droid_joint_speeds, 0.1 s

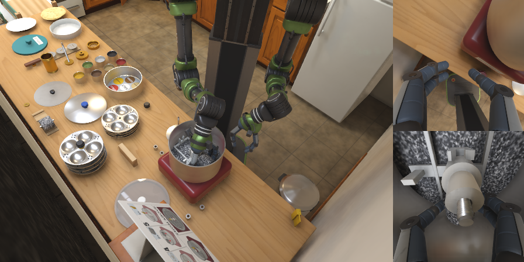R joints -29 10 112 -27 -88 -123, 530 -7 157, 12 22 -97, -87 50 0, 51, tips 0 -31 145, 12 37 146, -12 36 146. L joints -2 -16 133 45 -98 92, 402 121 134, 33 -10 -94, -13 -99 6, 36, tips 0 27 146, 12 -26 146, -12 -26 147. Torso joints 709. Base. Camera 1082 37 1064, -60 -10 -79, -22 97 5

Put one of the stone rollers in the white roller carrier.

[0.00, -0.01, -0.01, 0.00, 0.02, 0.01, 0.71, 0.000, -0.160, 0.065, 0.000, 0.150, 0.045, 0.000, 0.149, 0.040, 0.00, 0.00, 0.00, 0.00, 0.00, 0.00, 0.71, 0.000, 0.000, 0.000, 0.000, 0.000, 0.000, 0.000, 0.000, 0.000, 0.000, 0.000, 0.000, 0.00]
